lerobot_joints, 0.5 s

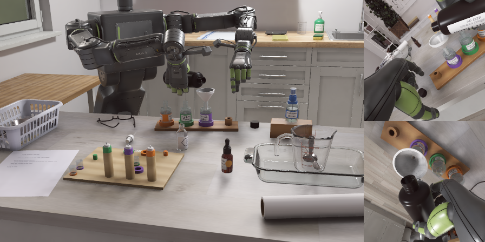R joints 84 13 -73 59 115 -103 95, 462 24 162, -73 63 -27, 16 -23 -96, 48, tips 16 16 124, 22 79 125, 4 80 126, -13 76 122, -28 72 109. L joints 100 58 -106 102 96 -33 -4, 541 186 115, 15 -15 -98, -69 69 -21, 53, tips 15 0 124, 15 -93 125, 6 -43 74, -10 -40 66, -21 -40 59. Torso joints 421. Base. Camera 1732 -747 512, -81 48 -32, 52 86 -3
{"right_j1.pos": 83.9, "right_j2.pos": 13.3, "right_j3.pos": -73.2, "right_j4.pos": 59.2, "right_j5.pos": 115.0, "right_j6.pos": -103.4, "right_j7.pos": 94.8, "right_grip.pos": 50, "right_thumb_x.pos": 16.1, "right_thumb_y.pos": 16.3, "right_thumb_z.pos": 124.2, "right_index_x.pos": 22.2, "right_index_y.pos": 78.7, "right_index_z.pos": 125.5, "right_middle_x.pos": 4.3, "right_middle_y.pos": 80.0, "right_middle_z.pos": 126.1, "right_ring_x.pos": -12.9, "right_ring_y.pos": 76.4, "right_ring_z.pos": 121.9, "right_little_x.pos": -27.8, "right_little_y.pos": 72.3, "right_little_z.pos": 109.4, "left_j1.pos": 100.0, "left_j2.pos": 58.4, "left_j3.pos": -105.7, "left_j4.pos": 102.5, "left_j5.pos": 95.8, "left_j6.pos": -32.7, "left_j7.pos": -3.7, "left_grip.pos": 55, "left_thumb_x.pos": 14.7, "left_thumb_y.pos": 0.0, "left_thumb_z.pos": 124.5, "left_index_x.pos": 15.1, "left_index_y.pos": -93.1, "left_index_z.pos": 125.3, "left_middle_x.pos": 6.3, "left_middle_y.pos": -43.4, "left_middle_z.pos": 73.8, "left_ring_x.pos": -9.7, "left_ring_y.pos": -40.2, "left_ring_z.pos": 65.8, "left_little_x.pos": -21.1, "left_little_y.pos": -39.5, "left_little_z.pos": 59.2, "t1.pos": 420.8, "forward.pos": 0.0, "left.pos": 0.0, "turn_left.pos": 0.0}

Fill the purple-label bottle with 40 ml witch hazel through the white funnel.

{"right_j1.pos": 84.2, "right_j2.pos": 12.6, "right_j3.pos": -73.2, "right_j4.pos": 57.6, "right_j5.pos": 115.5, "right_j6.pos": -104.6, "right_j7.pos": 94.7, "right_grip.pos": 35, "right_thumb_x.pos": 20.8, "right_thumb_y.pos": 67.9, "right_thumb_z.pos": 103.1, "right_index_x.pos": 20.6, "right_index_y.pos": 48.7, "right_index_z.pos": 117.4, "right_middle_x.pos": 4.7, "right_middle_y.pos": 60.9, "right_middle_z.pos": 121.3, "right_ring_x.pos": -12.4, "right_ring_y.pos": 69.6, "right_ring_z.pos": 120.9, "right_little_x.pos": -27.7, "right_little_y.pos": 72.1, "right_little_z.pos": 109.4, "left_j1.pos": 100.0, "left_j2.pos": 58.4, "left_j3.pos": -105.7, "left_j4.pos": 102.5, "left_j5.pos": 95.8, "left_j6.pos": -32.7, "left_j7.pos": -3.6, "left_grip.pos": 55, "left_thumb_x.pos": 14.8, "left_thumb_y.pos": -0.1, "left_thumb_z.pos": 124.5, "left_index_x.pos": 15.0, "left_index_y.pos": -93.0, "left_index_z.pos": 125.3, "left_middle_x.pos": 6.3, "left_middle_y.pos": -43.5, "left_middle_z.pos": 73.6, "left_ring_x.pos": -9.8, "left_ring_y.pos": -40.0, "left_ring_z.pos": 65.5, "left_little_x.pos": -20.9, "left_little_y.pos": -39.5, "left_little_z.pos": 59.3, "t1.pos": 420.8, "forward.pos": 0.0, "left.pos": -0.3, "turn_left.pos": 0.0}
